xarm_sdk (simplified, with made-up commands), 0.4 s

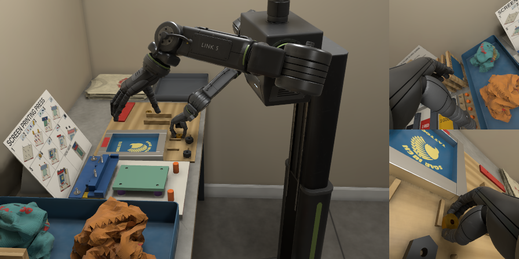R 310 -395 25, 0 0 -100, 82 -57 0, 23, tips 13 20 104, 20 56 105, 5 56 105, -9 33 54, -18 33 49. L 501 285 492, 0 0 -100, -100 0 0, 81, tips 13 10 103, 18 -89 104, 3 -90 105, -11 -90 102, -24 -88 86. Base. Camera 530 1240 962, -15 -86 -48, -98 18 -2
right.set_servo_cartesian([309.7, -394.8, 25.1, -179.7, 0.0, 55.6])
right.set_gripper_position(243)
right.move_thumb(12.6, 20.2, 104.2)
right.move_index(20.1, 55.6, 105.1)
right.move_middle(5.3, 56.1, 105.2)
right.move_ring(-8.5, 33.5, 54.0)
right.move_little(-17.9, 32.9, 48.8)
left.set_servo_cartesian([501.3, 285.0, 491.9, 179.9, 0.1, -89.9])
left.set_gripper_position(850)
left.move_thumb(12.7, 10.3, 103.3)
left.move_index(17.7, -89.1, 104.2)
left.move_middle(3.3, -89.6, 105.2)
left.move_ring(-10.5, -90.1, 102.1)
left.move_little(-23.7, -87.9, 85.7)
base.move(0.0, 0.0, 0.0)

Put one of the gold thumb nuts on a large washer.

right.set_servo_cartesian([312.1, -395.4, 31.7, -179.7, 0.0, 55.6])
right.set_gripper_position(85)
right.move_thumb(14.2, 33.2, 101.8)
right.move_index(19.1, 48.6, 103.1)
right.move_middle(5.3, 49.1, 103.3)
right.move_ring(-8.5, 33.5, 50.9)
right.move_little(-17.0, 33.9, 46.1)
left.set_servo_cartesian([501.2, 285.2, 492.0, 179.9, 0.1, -89.9])
base.move(0.0, -0.1, 0.0)
